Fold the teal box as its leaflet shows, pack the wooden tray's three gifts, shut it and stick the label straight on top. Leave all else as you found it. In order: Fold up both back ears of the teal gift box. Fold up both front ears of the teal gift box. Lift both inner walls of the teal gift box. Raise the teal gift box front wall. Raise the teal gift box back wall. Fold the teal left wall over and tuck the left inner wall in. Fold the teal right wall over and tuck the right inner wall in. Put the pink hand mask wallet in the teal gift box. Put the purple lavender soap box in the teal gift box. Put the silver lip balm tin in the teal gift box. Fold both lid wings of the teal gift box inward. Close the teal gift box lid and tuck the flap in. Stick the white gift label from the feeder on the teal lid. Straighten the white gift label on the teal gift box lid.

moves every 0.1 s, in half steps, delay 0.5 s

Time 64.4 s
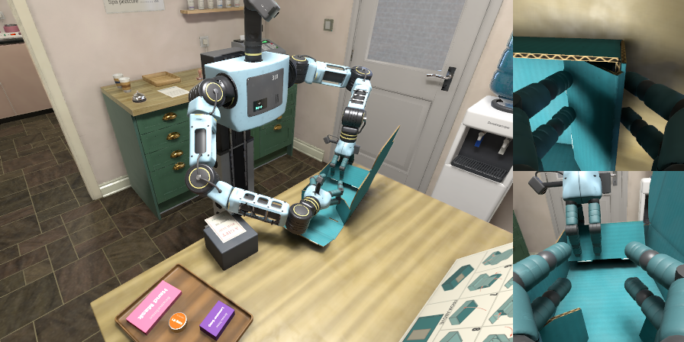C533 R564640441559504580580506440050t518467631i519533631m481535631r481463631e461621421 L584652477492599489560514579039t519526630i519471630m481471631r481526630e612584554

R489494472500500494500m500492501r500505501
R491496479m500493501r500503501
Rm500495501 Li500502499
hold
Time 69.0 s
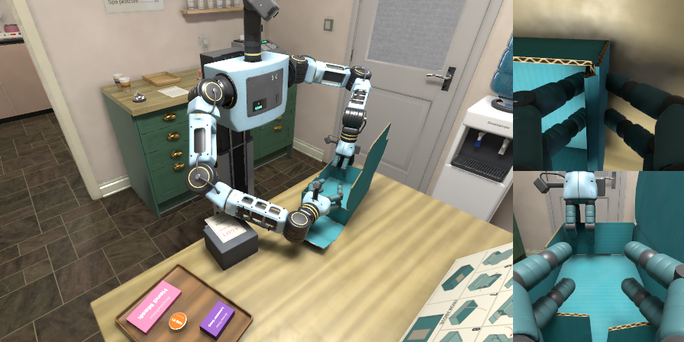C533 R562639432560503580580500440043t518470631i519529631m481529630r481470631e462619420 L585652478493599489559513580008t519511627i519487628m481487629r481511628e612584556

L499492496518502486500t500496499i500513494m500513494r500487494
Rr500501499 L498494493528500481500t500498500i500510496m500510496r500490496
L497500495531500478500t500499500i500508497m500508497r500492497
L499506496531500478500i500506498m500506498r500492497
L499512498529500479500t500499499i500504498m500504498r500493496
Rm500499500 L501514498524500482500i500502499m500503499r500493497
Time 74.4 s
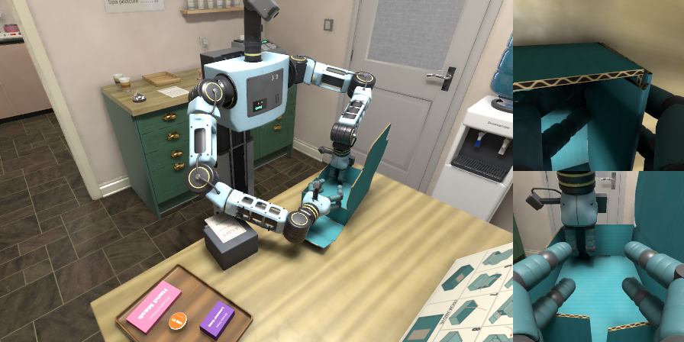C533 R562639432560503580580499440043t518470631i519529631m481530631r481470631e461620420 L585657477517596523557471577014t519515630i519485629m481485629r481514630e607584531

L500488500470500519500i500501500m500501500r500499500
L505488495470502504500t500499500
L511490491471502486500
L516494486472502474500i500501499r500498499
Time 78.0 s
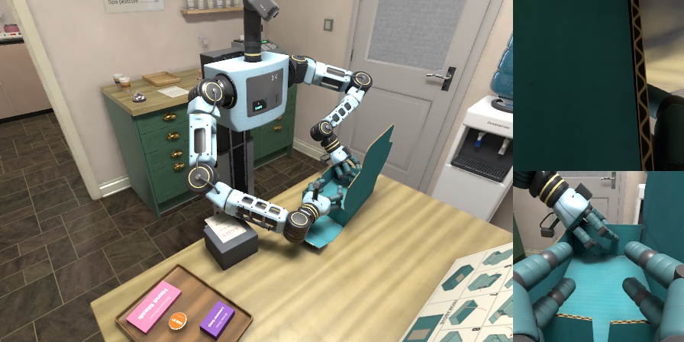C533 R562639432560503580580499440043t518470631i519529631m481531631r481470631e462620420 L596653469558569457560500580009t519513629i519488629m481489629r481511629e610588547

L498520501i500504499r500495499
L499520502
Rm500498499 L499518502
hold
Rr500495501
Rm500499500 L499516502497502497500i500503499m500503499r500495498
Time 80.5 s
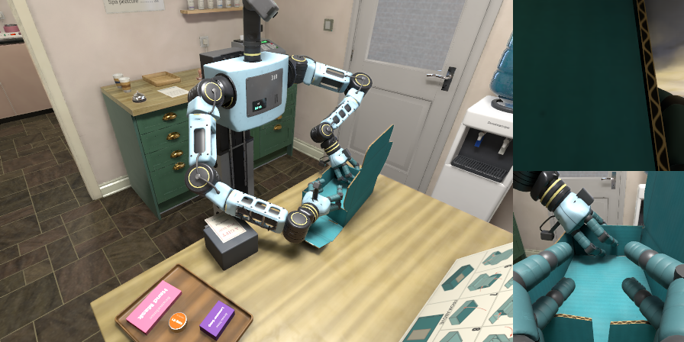C533 R561639432560503580580500440043t518470631i519529631m481530631r481470631e462620420 L595656469557572460558499581008t518515630i519491628m481490628r481513629e610589546

L501524502489504489500
L501524502487504488500
hold
Rr500497501 L501526502487504488500
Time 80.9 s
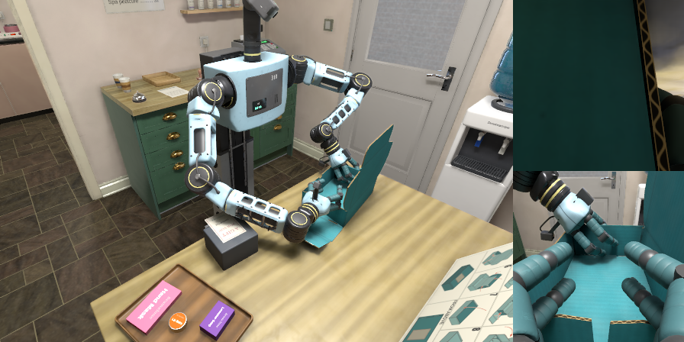C533 R561639432560503580580500440043t518470631i519529631m481530631r481470631e462620420 L595655469557572460558499581008t518515630i519491628m481490628r481513629e610589546

hold
hold
Rm500501500
Rr500499500 L504524501t500493498i500503499m500504499r500490497
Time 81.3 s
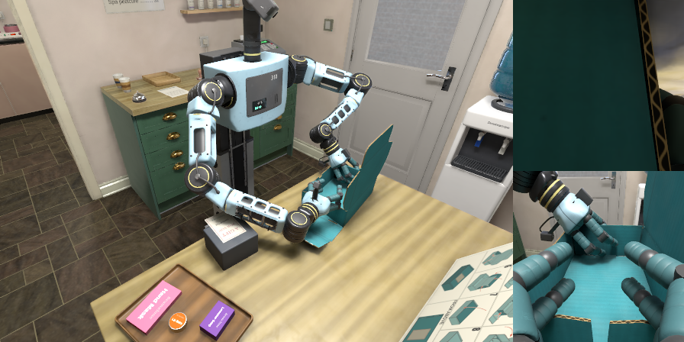C533 R561639432560503580580500440043t518470631i519529631m481529631r481470630e462620420 L595655469558571460559499581008t518515630i519491628m481490628r481514630e610590546

L504522501488504490500t500486494i500513493m500514493r500480491e497508497
L504518501t500480490i500522487m500523486r500470483e496510499
L504516499490504491500t501480490m500523486e498510501
Rr500500501 L504512499e499508504
Rm500501501 L504508499490504493500
L504506499491504495500
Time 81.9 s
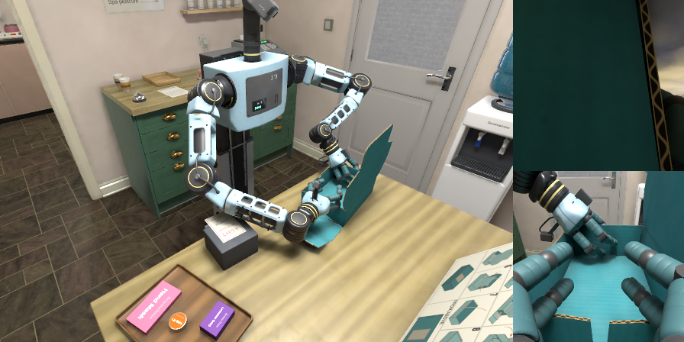C533 R561639433560503580580500440043t518470631i519529631m481530631r481468631e462620420 L595655469558571460558499581007t518515630i519492628m481492628r481514630e610590545

Rr500501500 L504502499
Rr500501499 L504500499
hold
Rr500501499 L504500499
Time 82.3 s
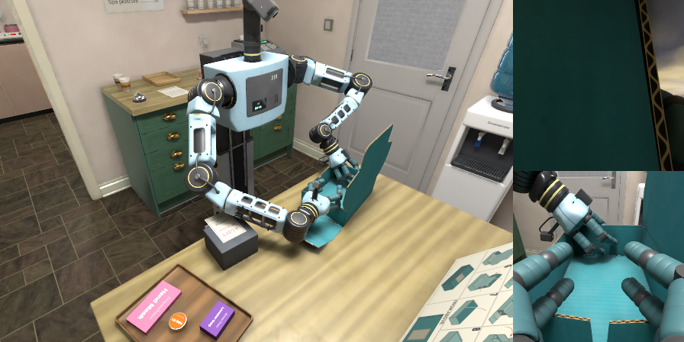C533 R561639432560503580580500440043t518470631i519529631m481530631r481469632e461620420 L595655469558571460558498581003t519514629i519495627m481493628r481512629e610589545

L504500499492506498500
Rm500500499
Rr500501500
L502500501493504496500
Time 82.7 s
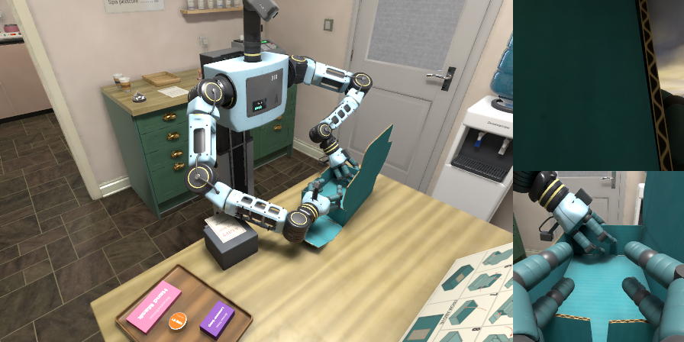C533 R561639432560503580580500440043t518470631i519529631m481530632r481469631e461620420 L595655469558571460558498581003t519514629i519495627m481493628r481512629e610589545

hold
Rm500502500
Lt500486493i500515491m500517490r500478488
L502498501t500495498i500505497m500506497r500492497
Lt500501500i500499500m500499500r500501500
L502496501t500503500i500497500m500497500r500503500
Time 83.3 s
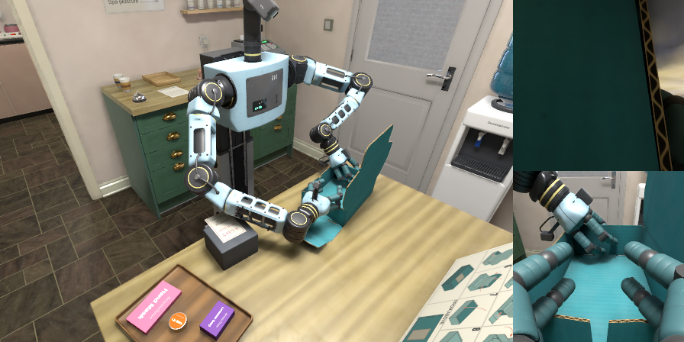C533 R561639432560503580580500440043t518470631i519529631m481529631r481470631e461620420 L595655469558571460558498581003t519514629i519495627m481493628r481512629e610589545

L502496501
L502496501
L500496500
Rm500502500 L502490499
L503484497
Rr500500501 L510484493498506499500
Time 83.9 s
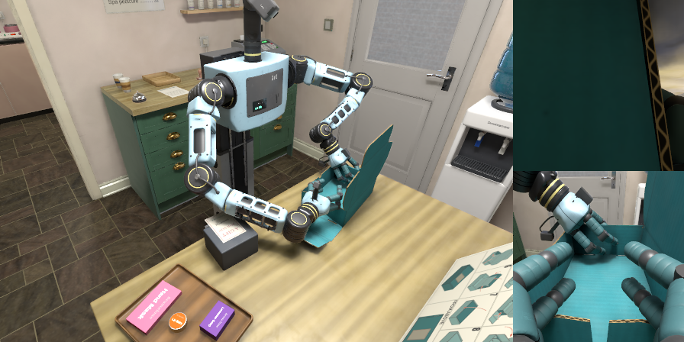C533 R561639432560503580580500440043t518470631i519529631m481530631r481470631e461620420 L595655469558570459558499581008t519517630i519493627m481491628r481515630e610589545

L516490486499510502500i500502499
R500508500 L521496483499512502500i500503499
L521498483500512500500
L516500488500510500500i500503499
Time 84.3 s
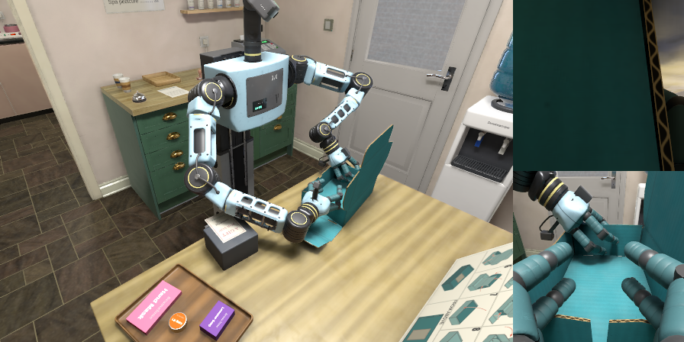C533 R561639432560503580580500440043t518470631i519529631m481530631r481470631e461620420 L595654469559569458559499581012t519518630i519490628m481489628r481516630e610589545

Lt500498500
Rr500500499 Li500503499
Lt500499500
Lr500499499
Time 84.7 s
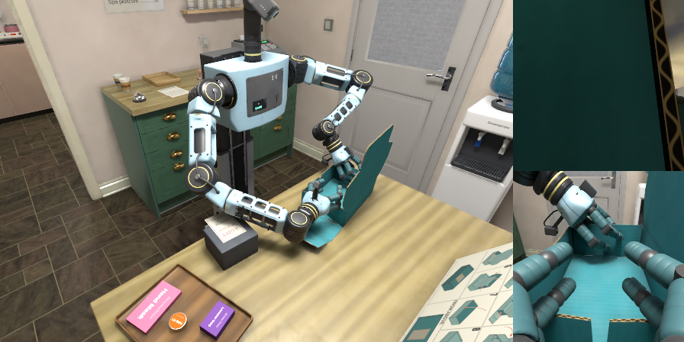C533 R561639432560503580580499440043t518470631i519529631m481530631r481470632e461620420 L597652467556569455563500578012t519518630i519490627m481489628r481516630e611587547

hold
Rm500501501 Lt500503501i500493504m500498503r500503501
L499504502i500492504
L499506504m500500502
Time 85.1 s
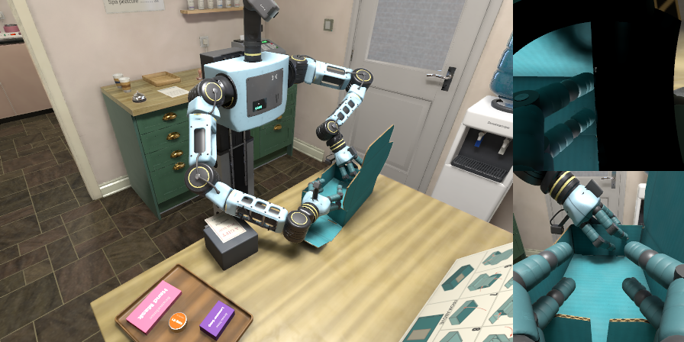C533 R561639432560503580580499440043t518470631i519529631m481530631r481470632e461620420 L599652465554569452566500575010t519517630i519491627m481489628r481516630e611586549

L498510506m500503501r500502501
L498510506m500504500
Rm500500499 L498510506i500501500m500501500r500499500
L501512504t500495499i500509497m500507497r500492498
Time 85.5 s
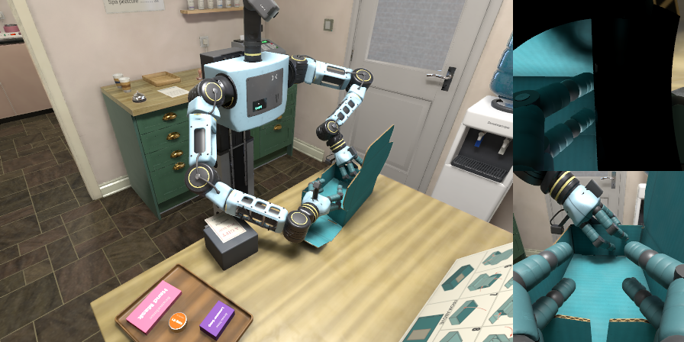C533 R562639432560503580580499440043t518470631i519529631m481530631r481470631e461620420 L599652465554569452566500575011t519517630i519490628m481489629r481517630e611586549

L501514504t500490497i500516494m500514493r500484495
L501516504t500488496i500519492m500518491r500482493
Rr500500501 L501518504i500513494
L501520504t500491497i500509496m500516493r500484493
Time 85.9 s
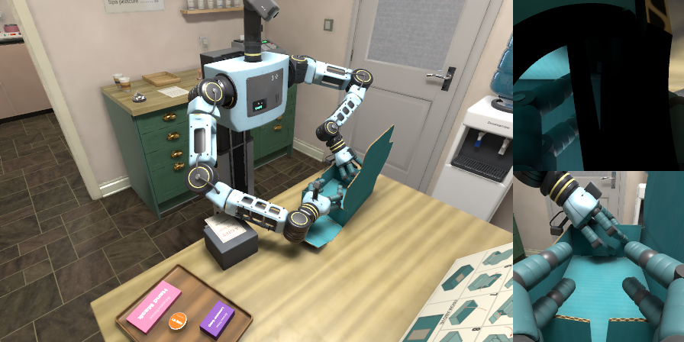C533 R562639432560503580580499440043t518470631i519529631m481531632r481470631e461620420 L599653466554569452566500575020t519519631i519483631m481489631r481520631e611586549

Rm500502500 L501524504i500511495
L501526504
Lm500515492
Rr500499500 L501526504
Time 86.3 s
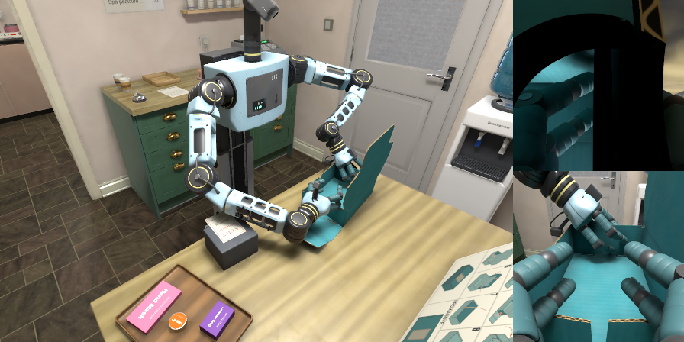C533 R561639432560503580580499440043t518470631i519529631m481529631r481470631e461620420 L599654466554570453566500576005t519514629i519493628m481493629r481514630e611587549

hold
hold
Rr500499499 L501526504495502496500t500493497i500509496m500513493r500487494
Lt500494498i500507497m500512495r500488496
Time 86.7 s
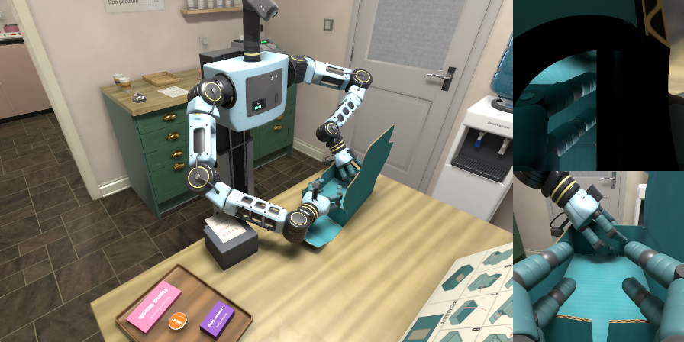C533 R561639432560503580580499440043t518470631i519529631m481530631r481471632e462620420 L599654466554571454565500576004t519514629i519493628m481493630r481513630e611587549

Rm500500501 L501526504493502494500m500510495r500489496
Rr500498500 L501526504491502493500t500495499i500506498r500490497
L501526504492502492500i500505498m500509496
L501526504492502492500r500491497
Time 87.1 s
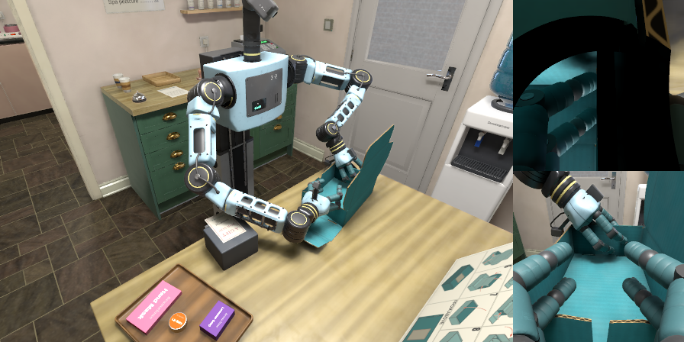C533 R561639432560503580580499440043t518470631i519529631m481531631r481471632e462620420 L599654466554571454565499576004t518514629i519493628m481494629r481513630e611587549

Rr500498500 Lt501495498
Rm500500499r500498500 Li500504498m500508496
hold
Rm500500499 Lt500496499
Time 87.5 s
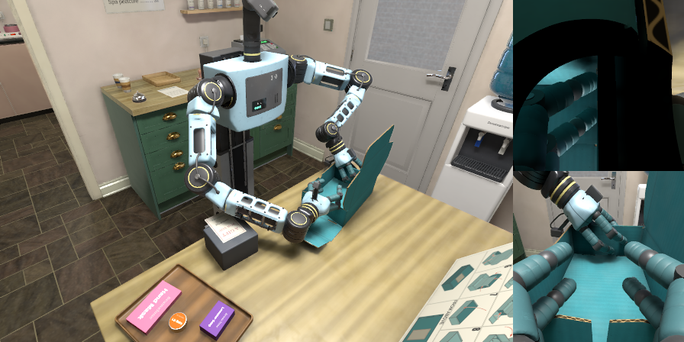C533 R561639432560503580580499440043t518470631i519529631m481531632r481471631e462620420 L599654466554570454565500576005t518514630i519493628m481493630r481514630e611587549

Lr500491497
R499504502 L501524504t500497499i500503499m500506497r500493498
R500486500 L501520504491502493500t500499499i500501499m500502499r500498499
R497464497499498498500t500505500i500495500m500496500r500504500 L501514504493502494500t500501500i500499500m500499500r500501500
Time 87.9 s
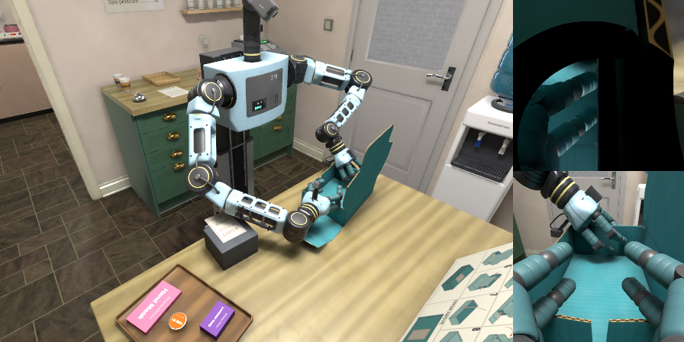C533 R561639432560503580580499440043t518470631i519529631m481529631r481470631e462620420 L599654466554570454565499576005t518514630i519493628m481493630r481514630e611587548

R482456476482498489500 L503508505493502496500t500503500i500497500m500497500r500503500
R465462455464498482500t500505500i500495500 L503502505493502496500t500505500i500495500m500495500r500504500
R449478438449498475500t500505500i500495500m500496500r500505500 L503496505t501508501i500489502m500485501r500508501
R444488433443498472500t500505500i500495500m500496500 L501486504497500497500i500488502e502488501
R442494432442496471500t500505500i500495500m500496500r500504500 L496456507509500511500t500509501i500484502m500483501r500510501
R444498433442494471500t500505500i500495500m500496500r500504500 L491424510522500525500i500487501
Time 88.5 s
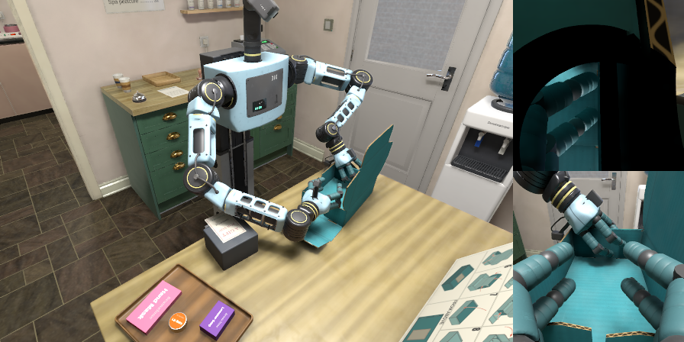C533 R561636432559503580581499441039t518473631i519528631m481528631r481471631e461619419 L599654466553571454566499575008t518516630i519492628m481492630r481516630e611587549

R447504437442488471500t500505500i500495500m500496500r500504500e474468482 L485410510532500536500t500505500
R452510443443482474500t500505500i500495500m500496500r500504500 L482416505536500541500r500503500
R456514448444478476500t500505500i500495500m500496500r500504500 L467438491539502546500
R461518452444474478500t500505500i500495500m500496500r500504500 L456460473540502549500
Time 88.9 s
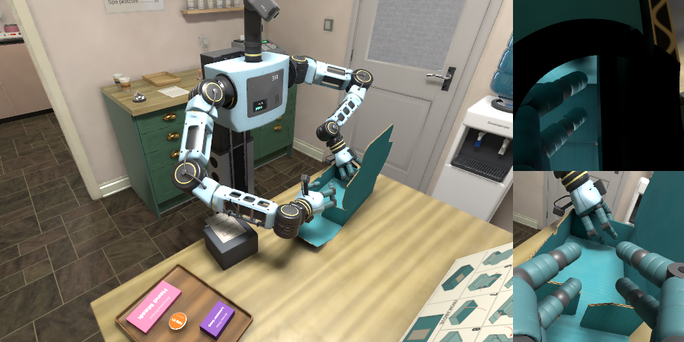C533 R553632421560518578579470446027t518479631i519522631m481523631r481476631e454614416 L599653466553571454566500575026t519524631i519481630m481479631r481523631e611586550

R465522455445472481500t500505500i500495500m500496500r500504500 L439482458540502549500
R466522457445468481500t500505500i500495500m500496500r500504500 L430500452539500546500e480500401
R465522461445468481500t500505500i500495500m500496500r500504500 L434534455533500538500e474520406
R465522461445468481500t500505500i500495500m500496500r500504500 L448568465525500530500e475534427
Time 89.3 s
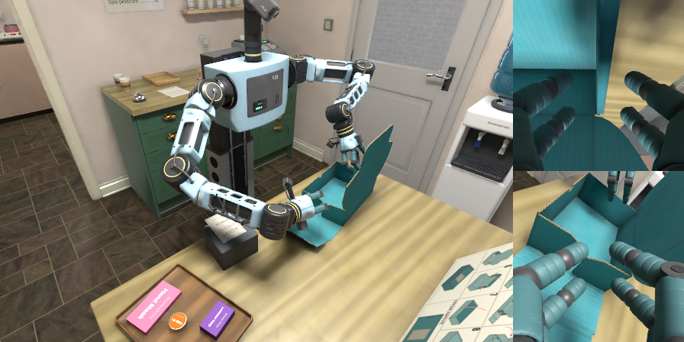C533 R544634410559534573574441467015t518485631i519516631m481519631r481481631e448609413 L597639468537587469565499576043t519530631i519471631m481471631r481529631e612577551

R465524463445468481500t500504500i500495500m500496500r500504500 L467600478514500518500e477550448
R466528464445468483500i500496500m500496500r500504500 L484612491
R468540464445470489500m500496501r500504501 L494592498
R470554467447474496500m500496500r500504500 L499560502
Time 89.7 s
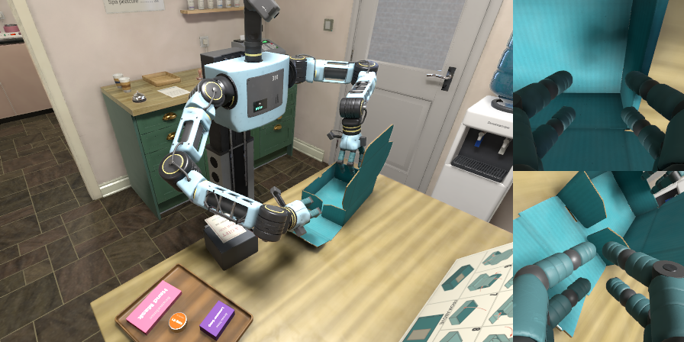C533 R538638401552551569568427502003t518491631i519510631m481514631r481485631e448606411 L586637461511599492566499575043t519530631i519470631m481470631r481530631e611574538

R476566475460484501500m500496500r500505500 L501536502
R483568487476492506500t500504499i500495498m500497499r500503499 L499526504
R493550496488498505500t500505498i500492497m500496498r500504498 L501518504
Rm500496498r500504498 L501518504
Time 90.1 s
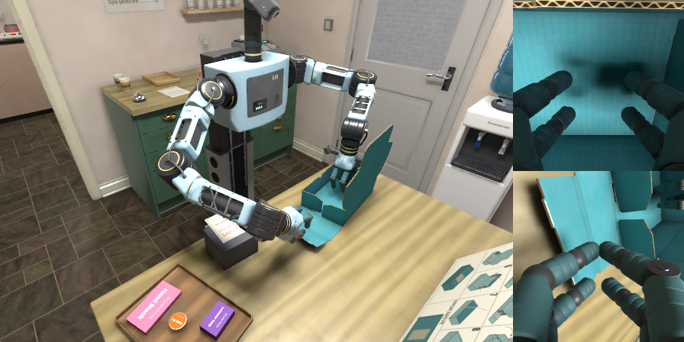C533 R531643394547566559556426538000t518494632i519508632m481510631r481490631e446603410 L580653457500600501566499575043t519530631i519470631m481470631r481530631e607581528

Ri500492497m500496498 Li500499501
Lt500500501
Ri500493497 Lm500498501
Rt500504498
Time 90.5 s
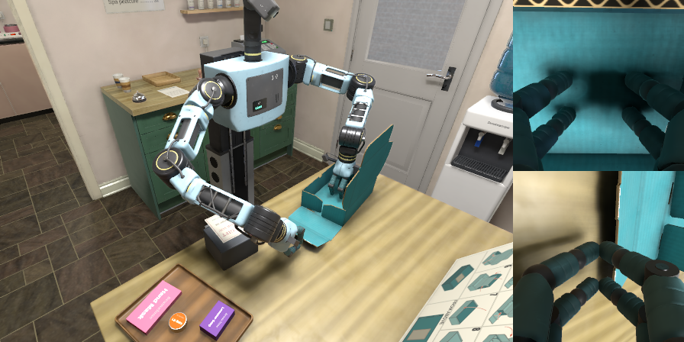C533 R527654389541578547551437558000t518495632i519507632m481507631r481493631e445603411 L580659457501600500566500575043t519530631i519471631m481471631r481530631e606585527

hold
R502500501 Lr500499501
R502500499t500503498i500494497
hold
